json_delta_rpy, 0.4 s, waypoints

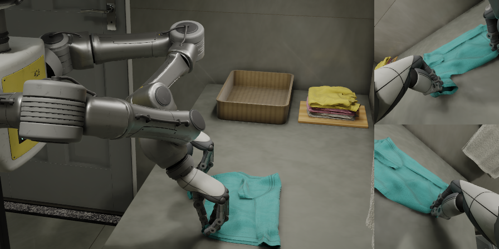R 621 -144 27, -2 0 -100, 100 1 -2, 0, tips 17 44 135, 26 54 136, 8 56 136, -11 51 131. L 554 40 49, -1 0 -100, -95 -30 1, 0, tips 17 -44 135, 26 -54 136, 7 -54 136, -11 -51 131. Base. Camera 810 -1219 726, -20 90 -38, 98 22 0

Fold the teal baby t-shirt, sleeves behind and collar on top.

{"right": {"position": {"x": 3.0, "y": -1.0, "z": 5.8}, "rotation": {"roll": -0.1, "pitch": 2.5, "yaw": 0.0}, "thumb": {"thumb_x": 4.5, "thumb_y": 36.3, "thumb_z": -17.6}, "index": {"index_x": -5.4, "index_y": -19.4, "index_z": -8.8}, "middle": {"middle_x": -1.8, "middle_y": -10.3, "middle_z": -5.1}, "ring": {"ring_x": 0.0, "ring_y": -0.1, "ring_z": 0.0}}, "left": {"position": {"x": 22.1, "y": 3.9, "z": 22.8}, "rotation": {"roll": -0.6, "pitch": 2.3, "yaw": -7.4}, "thumb": {"thumb_x": 4.4, "thumb_y": -35.8, "thumb_z": -17.4}, "index": {"index_x": -5.6, "index_y": 20.1, "index_z": -9.3}, "middle": {"middle_x": -0.9, "middle_y": 10.4, "middle_z": -5.1}, "ring": {"ring_x": 0.0, "ring_y": -0.4, "ring_z": -0.1}}, "base": {"forward": 0.0, "left": 0.2, "turn_left": 0.0}}
